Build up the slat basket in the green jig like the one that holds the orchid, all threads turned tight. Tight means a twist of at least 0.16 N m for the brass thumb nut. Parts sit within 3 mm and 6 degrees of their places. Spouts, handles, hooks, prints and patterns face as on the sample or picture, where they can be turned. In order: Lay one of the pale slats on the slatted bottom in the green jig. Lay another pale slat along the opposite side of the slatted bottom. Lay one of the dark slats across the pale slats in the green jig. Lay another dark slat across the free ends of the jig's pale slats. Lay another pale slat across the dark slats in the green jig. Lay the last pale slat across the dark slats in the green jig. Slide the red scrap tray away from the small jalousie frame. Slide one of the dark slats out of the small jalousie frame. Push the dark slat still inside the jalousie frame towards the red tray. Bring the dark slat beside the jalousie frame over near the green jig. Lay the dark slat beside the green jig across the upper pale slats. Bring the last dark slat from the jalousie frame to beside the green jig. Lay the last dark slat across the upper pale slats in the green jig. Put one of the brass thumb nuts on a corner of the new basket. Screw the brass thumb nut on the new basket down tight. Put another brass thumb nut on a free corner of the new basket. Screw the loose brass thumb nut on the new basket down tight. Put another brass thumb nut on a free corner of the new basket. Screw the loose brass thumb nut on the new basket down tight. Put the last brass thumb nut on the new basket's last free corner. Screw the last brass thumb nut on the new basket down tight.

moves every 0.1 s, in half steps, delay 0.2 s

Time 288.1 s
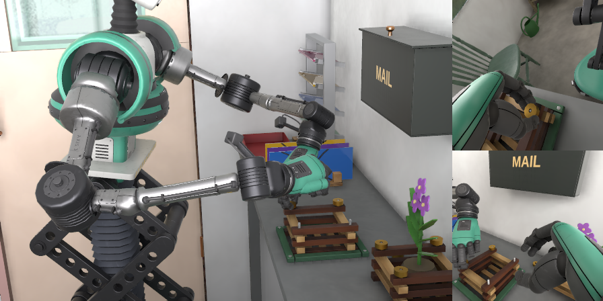C516 R536599533511571570586458529032t515523625i524571626m506570625r490540566l478539559e429587498 L535629592500600501564499577017t516469624i524437626m506438625r490457556l478458551e507579676

Lt498482494i498511497m500508497
L498500500t498485495i498509497m500507497
L498500500500498500500t499494498i499503499m500502499
L500500502500492500500t500501500i500499500m500499500
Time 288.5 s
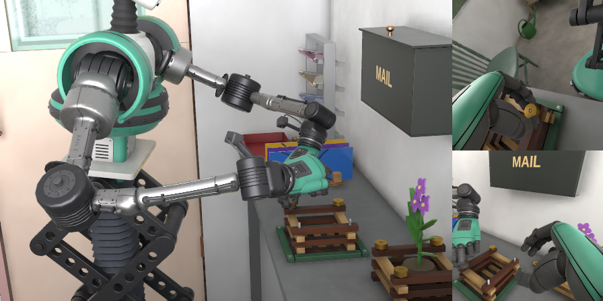C516 R536599533511571570586458529032t515523625i524571626m506570625r490540566l478539559e429587498 L535629591500600501564500577017t516470624i524437626m506438625r490457556l478458551e507579675

L500500502500468498500t500501500i500498500m500498500
L500500502500440498500t500502500i500498500m500498500
L500500502500418500500t500502500i500498500m500498500
L500500502500404500500t501504500i500495500m500495500r500500501l500500501
